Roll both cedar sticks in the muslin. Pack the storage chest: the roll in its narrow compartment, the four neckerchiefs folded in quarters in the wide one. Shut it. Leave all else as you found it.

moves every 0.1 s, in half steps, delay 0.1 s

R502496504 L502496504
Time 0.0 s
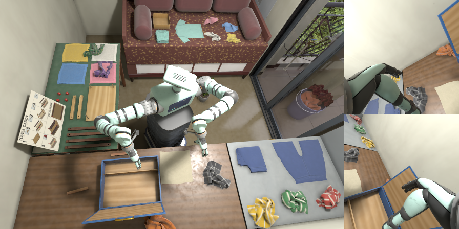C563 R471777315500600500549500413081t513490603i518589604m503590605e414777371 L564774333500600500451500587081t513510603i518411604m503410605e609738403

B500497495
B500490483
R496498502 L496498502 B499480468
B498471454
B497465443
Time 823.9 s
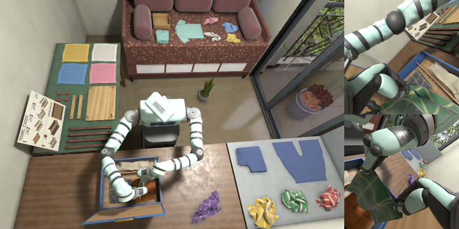C563 R479827276492600499598508517000t512528605i516540605m502539606e423803329 L476827302492600499598508516000t510468604i517466602m504458606e566807334

R466512498500500508500 L464514498500500508500
R466518498500500508500 L468518500497500510500
R468522500499500510500 L470522500497498510500
R470524500499500512500 L470524498497498510500
R470524500499500510500 L470524500497500510500
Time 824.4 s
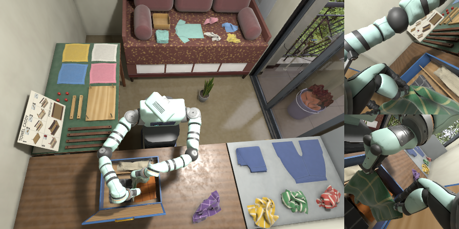C563 R468832275486599499598514516000t512528605i516540605m502539606e419805331 L466832301485599499597515517000t510468604i517466602m504458606e559811334

R472524500498500508500 L472526500499500510500
R478528501498500508500 L478528501500500508500
R486532501 L486532501
R494536502 L496536502
R502538502 L502540502498500502500
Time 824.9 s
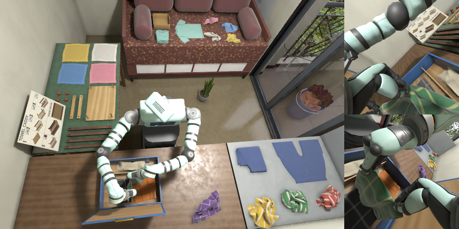C563 R461842274479598498596521516000t512528605i516540605m502539606e416809332 L458842300478598498596522516000t510468604i517466602m504458606e554820335

R510538505 L508538504
R516536505 L516536505500500498500
R522532505500500498500 L522532505
R526532505500500496500 L528532506500500498500
R528530506 L530532506500500496500
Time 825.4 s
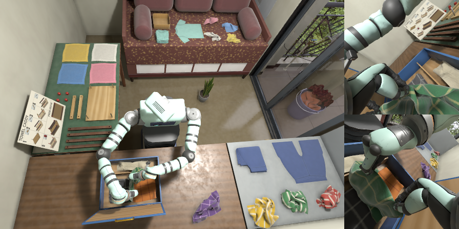C563 R463852274479598498596521516000t512528605i516540605m502539606e416814332 L461852301479598498596522516000t510468604i517466602m504458606e558826335

R528530506500500496500 L528530506500500496500
R528530506500500494500e512518495 L528530506500500496500
R528530506500500494500 L530530506502500494500
R530528506500500494500 L532528506502500492500
R532528506500500492500 L532528506500500492500
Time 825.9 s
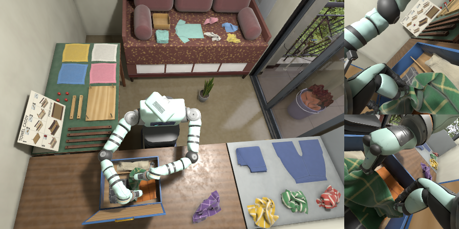C563 R472862275484599499597516516000t512528605i516540605m502539606e418821331 L469863302483599498597517517000t510468604i517466602m504458606e566832336

R532528506500500492500 L530528506500500492500
R532528506500500492500 L530526504500500492500e516502501
R530526506500500492500 L532528506500500492500
R530526508498500492500 L532526506501500490500
R532528508501500490500 L532526506503500488500
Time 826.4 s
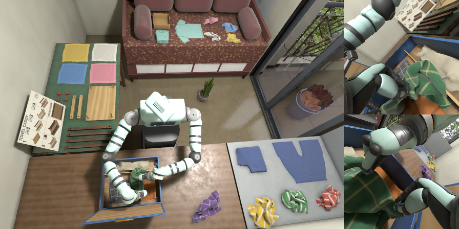C563 R480870276491600500598509517000t512528605i516540605m502539606e421826330 L477870302490599498598510517000t510468604i517466602m504458606e571833336

R532526506501500486500 L532526506503500488500
R532526504501500486500 L534526506501500486500
R532524506501500484500 L532524506501500484500
R532524508501500484500 L534524506501500484500
R532522506501500484500 L532522506501500484500
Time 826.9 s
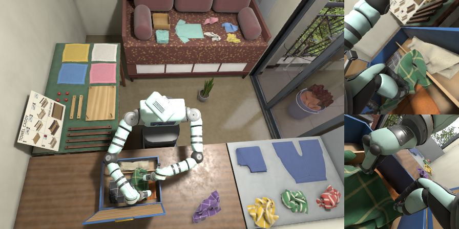C563 R488879277503600501599497517000t512528605i516540605m502539606e424834330 L486879303502600500599498517000t510468604i517466602m504458606e574834336

R528518506501500486500 L528518504503500486500
R524514505501500490500 L522514503503500488500
R516508503500500492500 L516508505500502492500
R512504505500500494500 L512502505500502494500
L508500502500500496500
